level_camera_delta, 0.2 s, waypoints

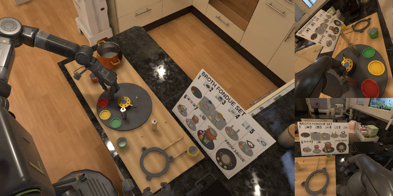R 33 844 172, -7 85 53, 99 0 14, 35, tips 15 21 124, 24 71 125, 6 72 125, -10 40 66, -22 39 60. L -183 969 662, 1 100 -3, -92 2 38, 17, tips 16 -32 124, 23 -64 125, 6 -64 125, -10 -43 56, -22 -42 51. Base. Camera 1074, 0 84 54, 100 0 0

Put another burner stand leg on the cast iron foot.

R500500500500500500499t500500500m500499500r500500500l500500500 L500500501500536500485t498489497i499506498m500508497r500500500l501500500 B500500500
